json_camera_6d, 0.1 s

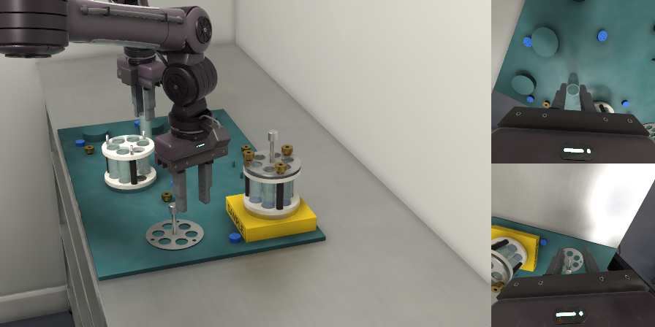R -86 59 1275, -1 90 44, -78 27 -56, 35. L -221 -111 1697, 0 90 44, 75 29 -60, 24. Base. Camera 748, 0 -90 -44
{"right": {"position": [-0.086, 0.059, 1.275], "rotation": [0.626, 0.348, -0.698, -0.780, 0.270, -0.564], "gripper": 0.035}, "left": {"position": [-0.221, -0.111, 1.697], "rotation": [0.664, -0.331, 0.670, 0.747, 0.294, -0.596], "gripper": 0.024}, "base": [0.000, 0.000, 0.000]}

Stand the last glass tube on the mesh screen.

{"right": {"position": [-0.087, 0.059, 1.275], "rotation": [0.626, 0.348, -0.698, -0.780, 0.271, -0.564], "gripper": 0.035}, "left": {"position": [-0.221, -0.116, 1.694], "rotation": [0.664, -0.331, 0.670, 0.748, 0.292, -0.596], "gripper": 0.016}, "base": [0.000, 0.000, 0.000]}
